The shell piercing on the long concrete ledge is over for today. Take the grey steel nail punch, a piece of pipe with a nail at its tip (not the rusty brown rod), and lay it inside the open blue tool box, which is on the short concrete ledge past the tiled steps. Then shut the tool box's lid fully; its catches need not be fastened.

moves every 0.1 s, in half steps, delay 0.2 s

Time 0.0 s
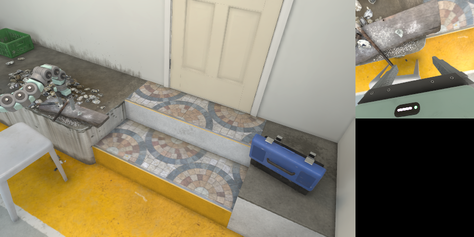C540 R313778604500600500589500454110e296711553

hold
E494499
E477495
E453489
E425483
E399477
E375471
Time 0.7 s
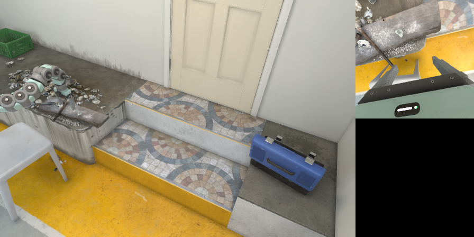C540 R313778603500600500589500454110e296711553

E356467
E342464
E334462
E332462
E336462
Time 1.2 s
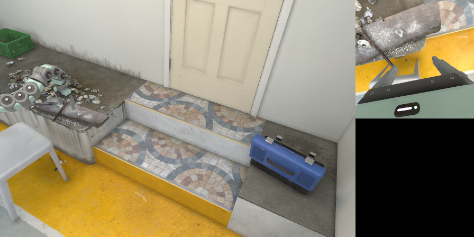C540 R313778603500600500589500454110e296711553

E345465
E360468
E380473
E404478
E432484
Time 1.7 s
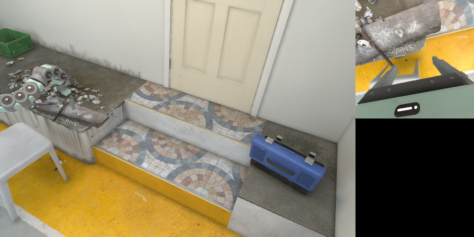C540 R313778603500600500589500454110e296711553

E461491
hold
hold
hold
hold
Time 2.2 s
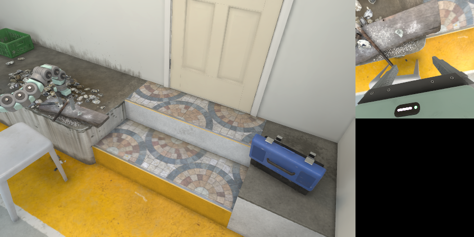C540 R313778603500600500589500454110e296711553

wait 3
B501506501
B503517503
B505529506
B507539508
B508548509
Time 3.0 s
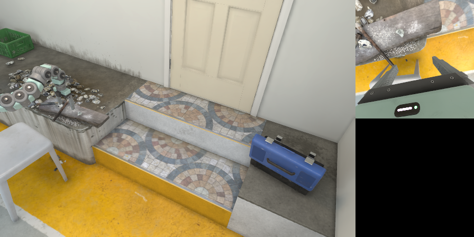C540 R311778605500600500589500455110e293711555

B509555510
B510559511
B511562512
B511562512
B510559512
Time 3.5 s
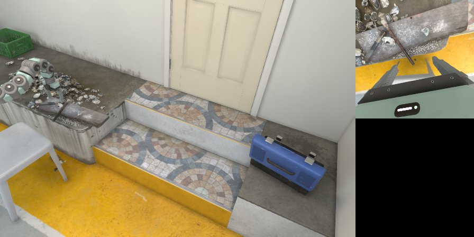C540 R283778626500600500591500458110e268711574

B509554511
B508548509
B507540507
B505529506
B503518504
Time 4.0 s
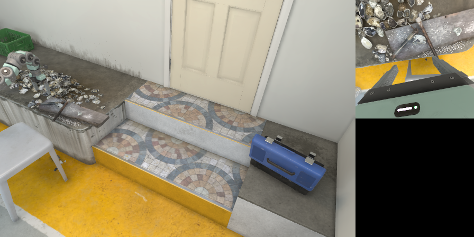C540 R250778648500600500592500462110e237711596

hold
hold
hold
hold
hold
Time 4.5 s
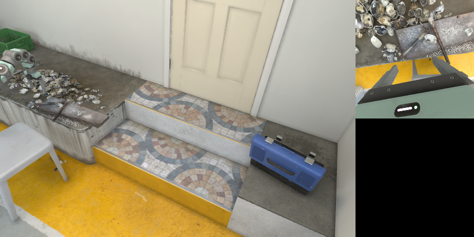C540 R241778654500600500593500463110e229711602

hold
hold
R499502502500504500460
R501506503500508500460
R503512505501514498460
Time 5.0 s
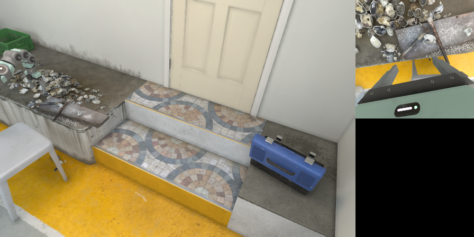C540 R241778654500600500593500463110e229711601

R504516508503520497500
R505522510503526497460
R508526513503532497460
R507528517503534497460
R507528517504536495468
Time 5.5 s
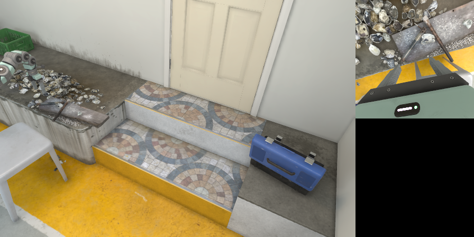C540 R242783655502600501585499447086e228713602

R506528513504536495500
R507530511504536495500
R508530513504536495500
R508528515503536497500
R508528513503534497500
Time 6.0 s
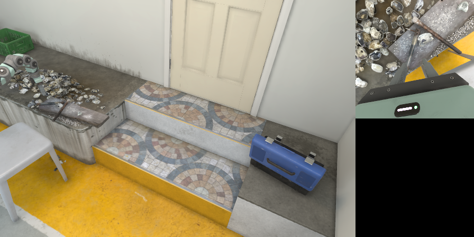C540 R244791659506600502562498422050e224717605

R509528511504534495500
R506528513504536495500
R506526515504534495500
R506524513503530497500
R506520508501524496500
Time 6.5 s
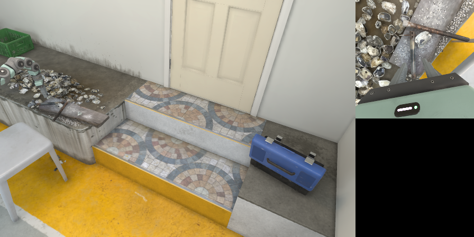C540 R246798663510599503534499406050e220721609

R502512507501516496500
R500506506503510499500
Re507520498
R503502499
Re507518498
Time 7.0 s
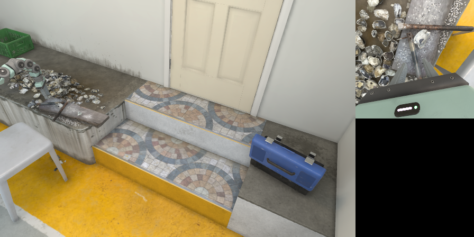C540 R247802665512599502517500401050e217723613

Re507518498
hold
hold
hold
R500508500
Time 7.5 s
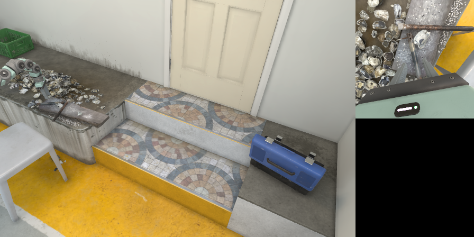C540 R247802665512599502517500402050e218725612

R504518501
R504534506
R504546508500500500500
R503552505
R502550501
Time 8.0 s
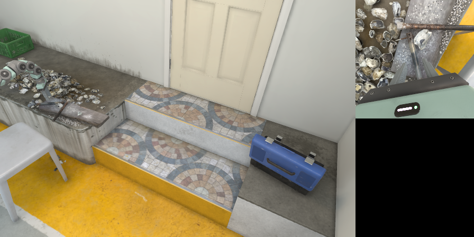C540 R248807666512599502517500401050e217727614

R502540501
R500530500
R501522503
R500518500
hold
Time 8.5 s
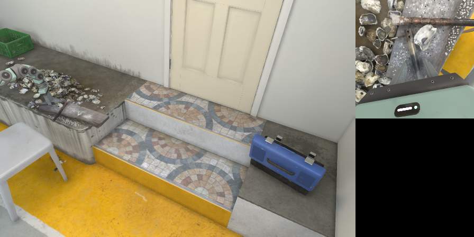C540 R248818666512599502517500401050e213731618

hold
R500502500500500500460
R500502500500500500460
R499500502500500500460
hold
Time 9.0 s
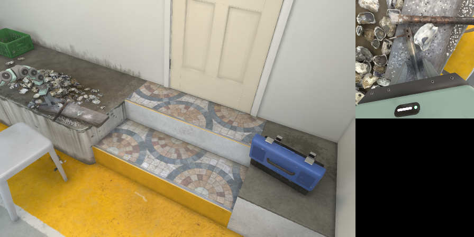C540 R248820666512599502517500401050e212732619

R500500500500500500460
R500500500500500500462
hold
hold
hold
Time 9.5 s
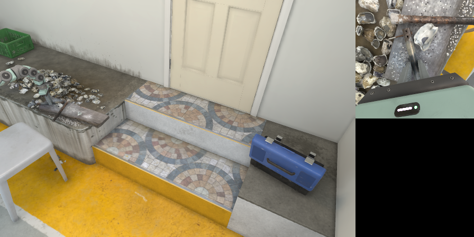C540 R248820666512599502517500401022e212732619

hold
R500490500
R500478500
R503462499
R502446501
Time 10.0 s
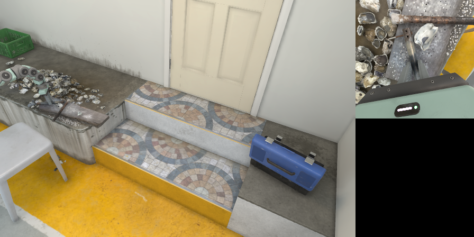C540 R248819666512599502517500401021e212732619

R503426503
R499414502
R492404506
R482404511
R459420522499488502500
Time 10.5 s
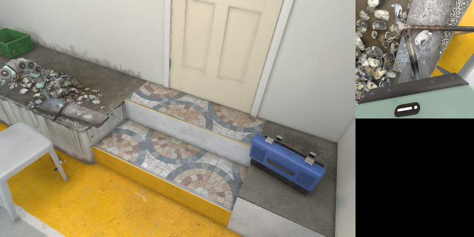C540 R248801666512599502517500401021e217726614

R437436536500474500500
R420458545500468500500
R410470550499468502500e460480533
R407478551499470502500
R411484551500470500500
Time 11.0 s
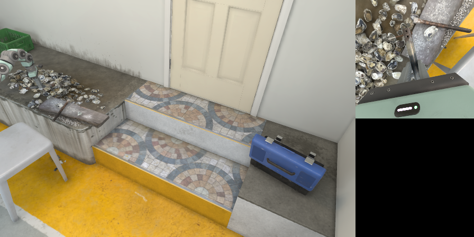C540 R233784674512599505535501406021e216718617

R410482550502468501500
R412476549502470501500
R425480542502474501500
R438484534502478501500e456476523
R457490522500484500500e468476513
